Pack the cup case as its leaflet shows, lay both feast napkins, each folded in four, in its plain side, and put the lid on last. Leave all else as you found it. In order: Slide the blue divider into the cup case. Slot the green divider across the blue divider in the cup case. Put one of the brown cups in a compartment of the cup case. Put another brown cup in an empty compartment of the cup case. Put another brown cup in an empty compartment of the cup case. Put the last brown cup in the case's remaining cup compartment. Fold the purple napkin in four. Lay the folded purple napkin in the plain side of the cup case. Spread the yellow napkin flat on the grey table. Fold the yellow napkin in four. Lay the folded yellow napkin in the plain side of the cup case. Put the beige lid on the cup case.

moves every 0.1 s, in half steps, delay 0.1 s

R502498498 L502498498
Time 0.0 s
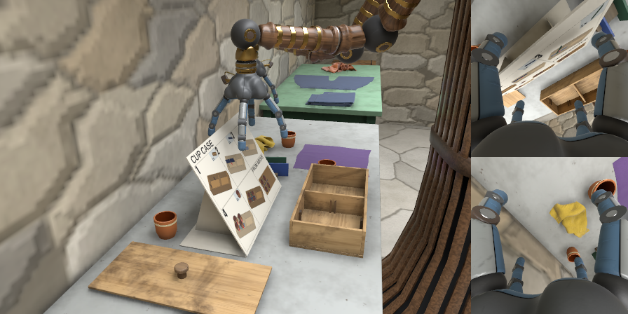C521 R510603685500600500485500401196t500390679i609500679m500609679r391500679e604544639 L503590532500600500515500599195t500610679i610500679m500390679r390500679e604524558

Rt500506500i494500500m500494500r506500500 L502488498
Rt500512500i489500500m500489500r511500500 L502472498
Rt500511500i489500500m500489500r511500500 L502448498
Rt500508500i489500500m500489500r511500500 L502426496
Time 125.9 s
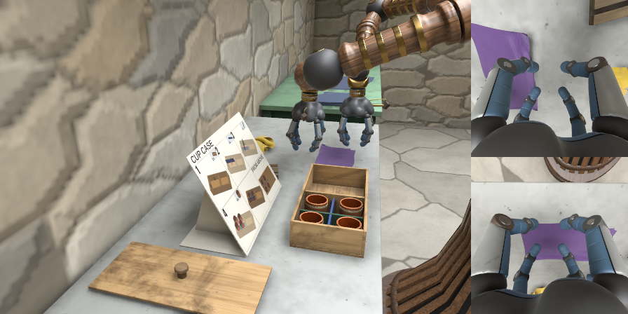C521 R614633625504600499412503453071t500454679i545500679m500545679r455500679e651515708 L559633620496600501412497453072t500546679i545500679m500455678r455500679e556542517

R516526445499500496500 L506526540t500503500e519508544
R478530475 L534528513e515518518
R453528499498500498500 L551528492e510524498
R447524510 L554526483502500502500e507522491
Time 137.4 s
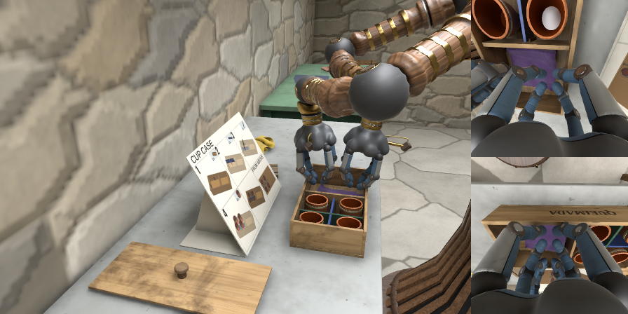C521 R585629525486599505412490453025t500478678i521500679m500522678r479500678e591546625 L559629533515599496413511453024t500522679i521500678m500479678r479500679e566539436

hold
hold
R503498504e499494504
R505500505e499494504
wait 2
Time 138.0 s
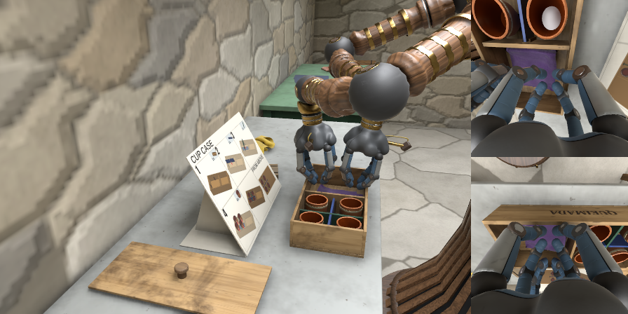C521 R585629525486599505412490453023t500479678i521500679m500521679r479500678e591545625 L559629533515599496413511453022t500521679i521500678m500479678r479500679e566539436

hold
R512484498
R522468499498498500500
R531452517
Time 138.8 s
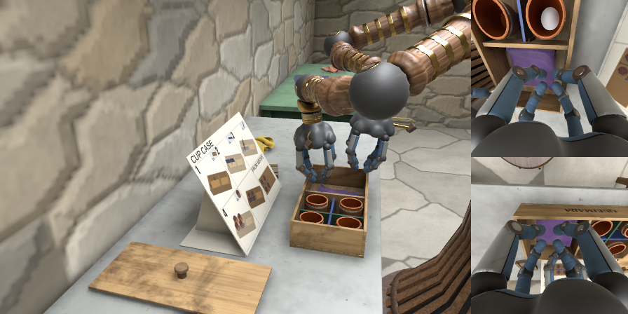C521 R591619538485599500414487450034t500473678i526500678m500526679r474500678e592541637 L558627534514599496413510453022t500521679i521500678m500479678r479500679e566538436

R490512633492494501500i513500501r487500501e570476651 L480426544511478492500t500503500i503500500m500496500r497500500
R490512631492494503500m500508500e581472643 L506430562519464481500t500509500i509500500m500491500r491500500
R490512629492492503500t500498500i503500500e592468635 L532444578526450472500t500514500i514500500m500486500r486500500
R484512628492492503500e598462624 L546460586529442465500t500514500i515500500m500485500r485500500
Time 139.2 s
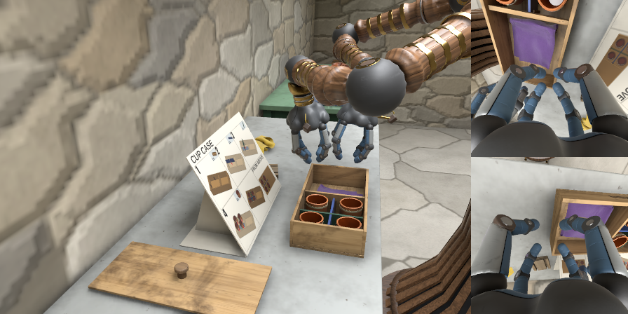C521 R588622567482598493418481447063t500459679i541500679m500541679r459500679e608536670 L556613545523597510426524437033t500527679i526500678m500474678r474500679e565537437

R473512628492494503500e598454610 L548472590528442461500i511500501m500489501
R461512626492494503500e593452591 L548490590525444456500e541588514
R448512619492492503500e582454572 L548506590523448450500e548594523
R432512612492492503500e563458551 L548520590520450446500e558602532
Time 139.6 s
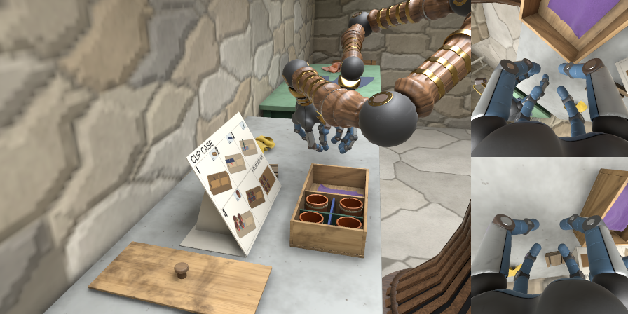C521 R581625594481597486421476443064t500458679i542500679m500542679r459500679e629527694 L567608566540582541469554422057t500538679i538500679m500462679r462500679e572553438

R421514603492492503500e542464534 L548532590518454445500e564606537
R411512591490494504500e521474517 L546540586517460443500e568602544
R402510584493494505500e505486505 L545542578514466445500
R399510579493492505500e491498495 L535534557510476458500
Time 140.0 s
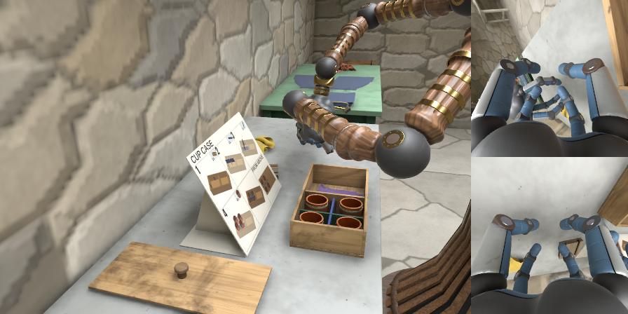C521 R562628616480595478425470441064t500458679i542500679m500542679r459500679e640519703 L577614585552556564520565427057t500538679i539500679m500461679r461500679e585574446

R396510575493492505500e484508490 L522522535506486475500
R394510573493494507500e481524485 L510510515504494489500
R396510573493494507500e481536481 L507502503502498498500
R402510570493494505500e474542474
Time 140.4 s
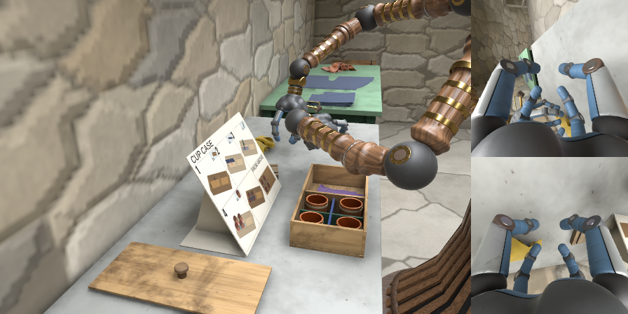C521 R539631633478593471430464439064t500458679i542500679m500542679r459500679e637520701 L581618593555544571537563432057t500538679i539500679m500461679r461500679e593584451

R413510562495494505500e469544468 L502500498500500500500
R436508544497496505500e471532472
R462504526499498504500e483524480
R483500511
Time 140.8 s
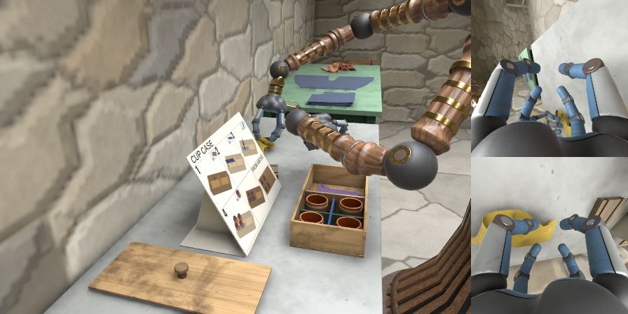C521 R521633645477591466433459438064t500458679i542500679m500542679r459500679e632528696 L581618593555544571537563432057t500538679i539500679m500461679r461500679e593584451

hold
hold
hold
hold
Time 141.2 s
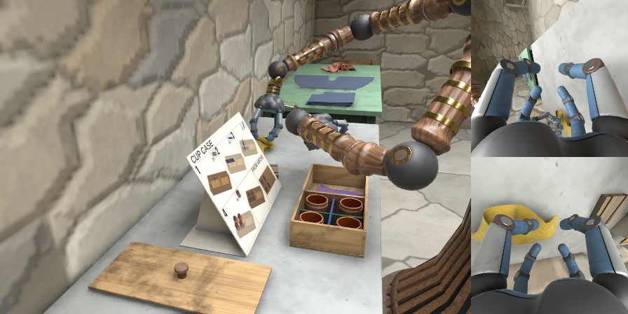C521 R520633646476591466434459438064t500458679i542500679m500542679r459500679e631529695 L581618593555544571537563432057t500538679i539500679m500461679r461500679e593584451

hold
hold
R501498496 L502498498
hold
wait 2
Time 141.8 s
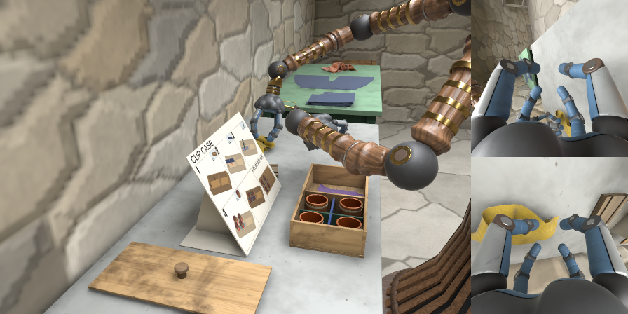C521 R520633646476591466434459437064t500458679i542500679m500542679r459500679e631529695 L581618593555544571537563432057t500538679i539500679m500461679r461500679e593584451

R500516498
R500536498
R501538496502500500500 L502500498
R502528498t500503500i497500500m500497500r503500500
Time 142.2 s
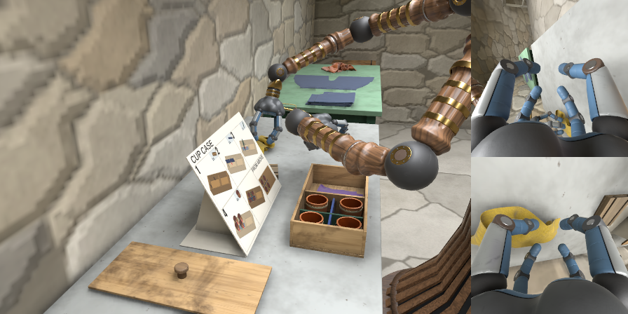C521 R520637645476591466434459437064t500458679i542500679m500542679r459500679e631532693 L581618593555544571537563432057t500538679i539500679m500461679r461500679e593584451

R500514502t500506500i494500500m500495500r506500500
R503506504
R503500504t500506500i494500500m500495500r506500500
R503500504t500506500i494500500m500495500r506500500e493500495
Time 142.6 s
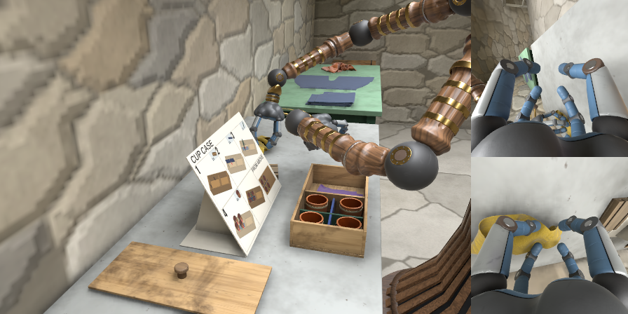C521 R520641646476591467433460437056t500463679i537500679m500538679r463500679e630535692 L581618592555544571537563432057t500538679i539500679m500461679r461500679e593584451

R501500504t500506500i494500500m500495500r506500500e493500495
R501502504t500506500i494500500m500495500r506500500e497504494
R503502504t500506500i494500500m500495500r506500500e497506494
R503500504t500506500i494500500m500495500r506500500
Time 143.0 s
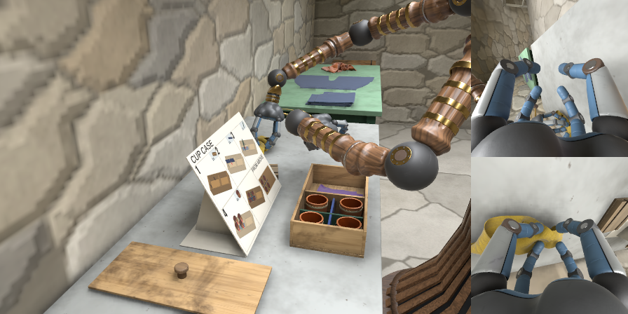C521 R520642647476591467433460437043t500470679i530500679m500533679r470500679e630535692 L581618592555544571537563432057t500538679i539500679m500461679r461500679e593584451

R503500504t500506500i494500500m500495500r506500500
R503500504t500506500i494500500m500495500r506500500
R501502504t500506500i494500500m500495500r507500500
R501502504t500506499i493500499m500494499r507500499
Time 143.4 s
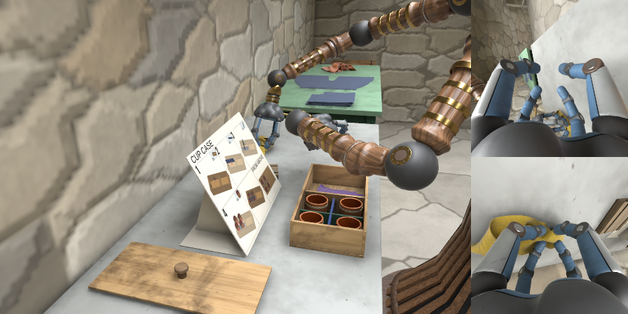C521 R520642648476591467433460437030t500478679i524500680m500527679r476500680e630535692 L581618592555544571537563432057t500538679i539500679m500461679r461500679e593584451

R503500504t500506499i493500499m500494499r507500499
R503500504t500506500i494500499m500495500r507500499
R501500504i495500500m500496500r506500500
R501500504t500505500i495500500m500495500r506500499
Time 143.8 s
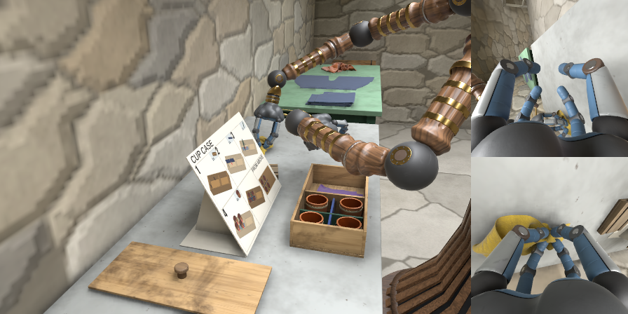C521 R520643649476591467433460437016t500485679i516500679m500521679r484500679e631536692 L581618592555544571537563432057t500538679i539500679m500461679r461500679e593584451

R501500504t500506499i495500500m500495500r507499499
R503502504t500507499i494500499m500495500r507499499
R502500502t500507499i493499499m500494500r506499499
Rt500502499i491499500m500494500r503498498
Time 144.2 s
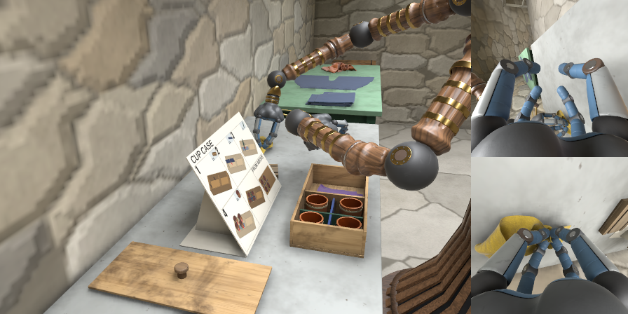C521 R520644650476591467433460437009t500488681i513501680m500516679r486502681e631537692 L581618592555544571537563432057t500538679i539500679m500461679r461500679e593584451

Rt500502498i491499500m500493499
Ri496499497m500491498
Rm500490500
Rm500490500
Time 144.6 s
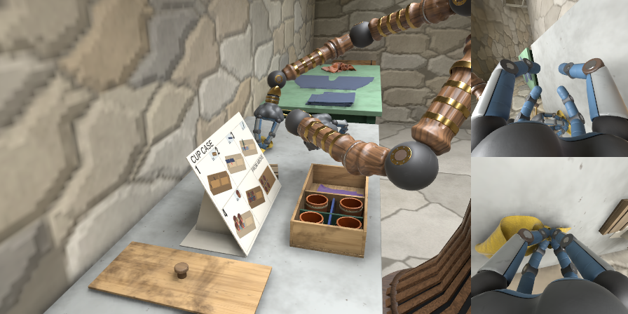C521 R520644651476591467433460437006t500487681i511501683m500512681r486501681e631537692 L581618592555544571537563432057t500538679i539500679m500461679r461500679e593584451

Rt500505498i493499497m500490498r505499497
Rt500514492i479499489m501481486r518499489
Rt500523486i465499479m501469475r531499480
Rt500529480i457499469m501460465r539499471
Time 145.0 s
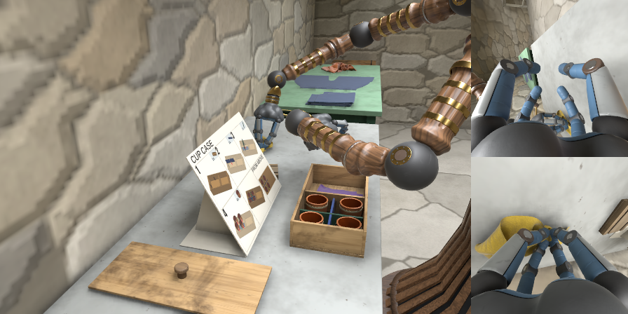C521 R520644651476591467433460437002t500487681i511501681m499509683r487501680e631537692 L581618592555544571537563432057t500538679i539500679m500461679r461500679e593584451

Rm501460467
Rm501460468
hold
R502492498
R504478497506500497500
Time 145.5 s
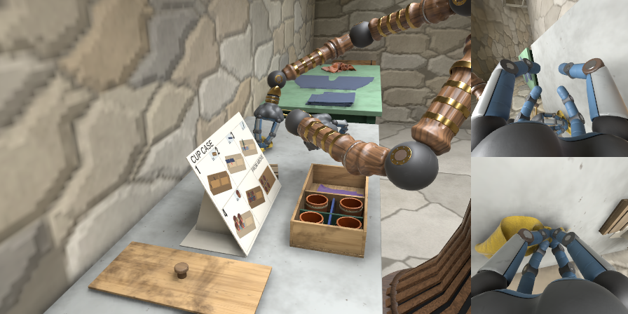C521 R520644651476591467433460437001t500489680i509501681m499510681r488502679e631537692 L581618592555544571537563432057t500538679i539500679m500461679r461500679e593584451

R508456497513500492500e474448500
R511424492522500484500e453410495 L502498498
R519398489529502479500e450388492
R530384483531502477500e449384484
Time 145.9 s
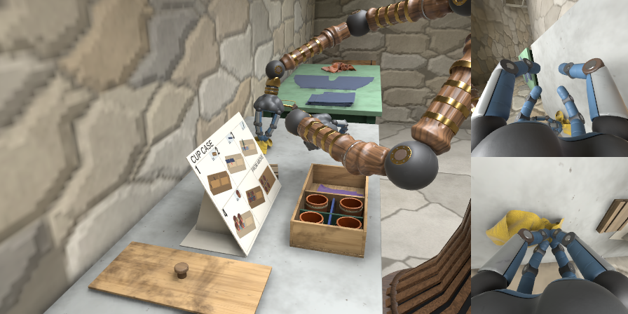C521 R521632650483596478431473433001t500489680i509501681m499510681r488502679e627525693 L581618593555544571537563432057t500538679i539500679m500461679r461500679e593584451

R546384481529504477500e465388485
R561392478523506480500e483400493 Le497498505
R578404478516508485500e505414503
R591416474509510491500e527424516
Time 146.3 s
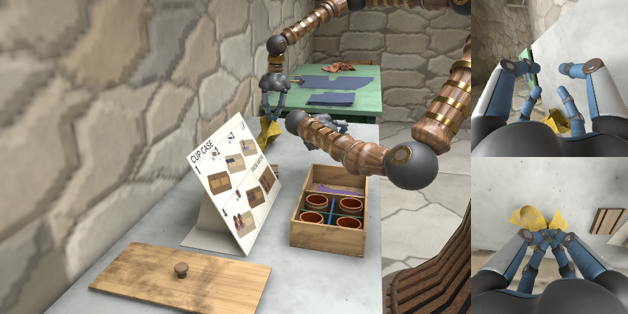C521 R533608647496600498425496433001t500489680i509501681m499510681r488502679e621499692 L581618592555544571537563432057t500538679i539500679m500461679r461500679e593584451

R601424472503510493500e542432524
R605430469499512496500e548440525
R605434470497512496500e552444524
R605434470497512496500e554442520
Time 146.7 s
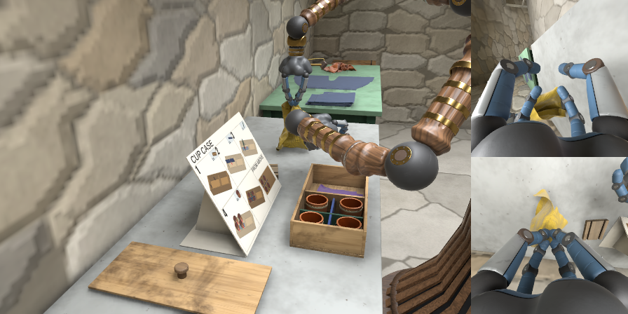C521 R554592641498600501420499440001t500489680i509501681m499510681r488502679e631482697 L581618592555544571537563432057t500538679i539500679m500461679r461500679e593584451

R605434470500512498500e555440516
R605434470500512498500e557446513
R603434470497512496500e560482523
R597438471497512496500e559496525
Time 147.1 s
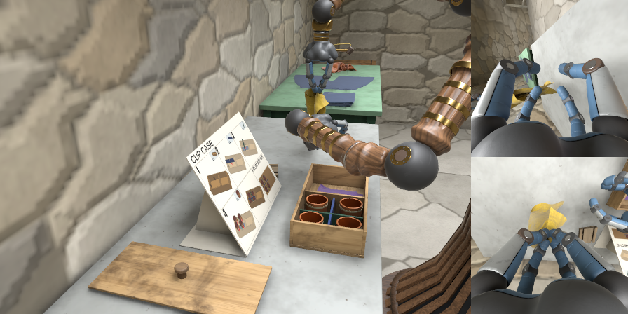C521 R576578635498600501415499447001t500489680i509501681m499510681r488502679e644468701 L581618592555544571537563432057t500538679i539500679m500461679r461500679e593585451

R583450477500510498500e547492517
R558466483500506498500e531512515
R533478489e519532517
R513490494
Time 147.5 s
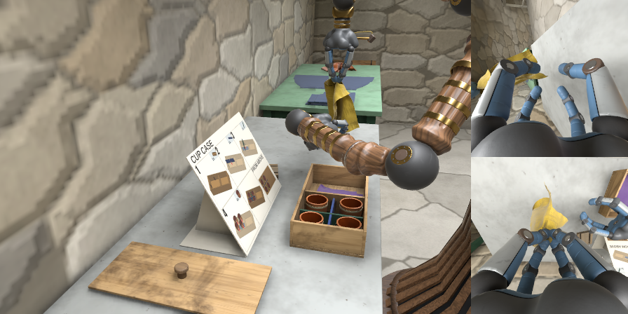C521 R592569631499600501412499453001t500489680i509501681m499510681r488502679e656467706 L581618592555544571537563432057t500538679i539500679m500461679r461500679e593584451

R506498497500502498500
hold
hold
hold
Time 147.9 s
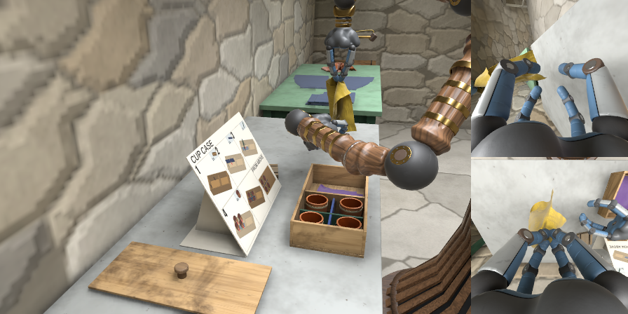C521 R592568630499600500411500454001t500489680i509501682m499510681r488502679e657469707 L581618592555544571537563432057t500538679i539500679m500461679r461500679e593584451

hold
hold
hold
hold
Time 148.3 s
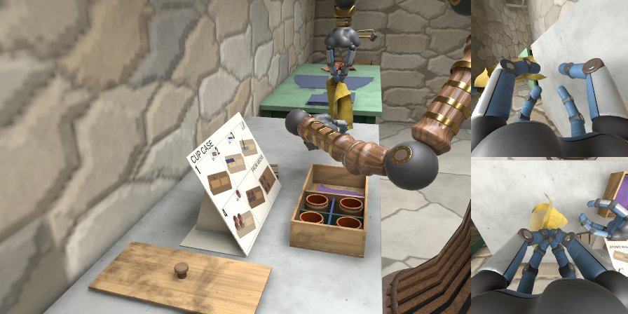C521 R593568630500600500411500454001t500489680i509501682m499509681r488502679e657469707 L581618592555544571537563432057t500538679i539500679m500461679r461500679e593584451

R502498498
hold
hold
hold
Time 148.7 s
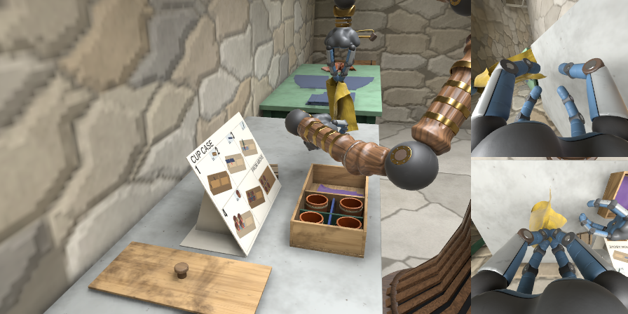C521 R592568630500600500411500454001t500489680i509501682m499509681r488502679e657469707 L581618592555544571537563432057t500538679i539500679m500461679r461500679e593584451

hold
hold
hold
hold
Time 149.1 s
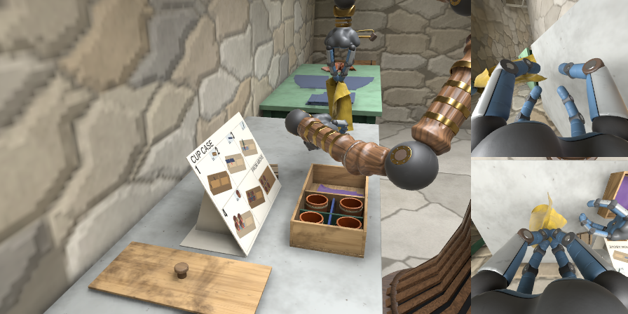C521 R592568630500600500411500454001t500489680i509501681m499509681r488502679e657469707 L581618592555544571537563432057t500538679i539500679m500461679r461500679e593584451

hold
hold
hold
hold
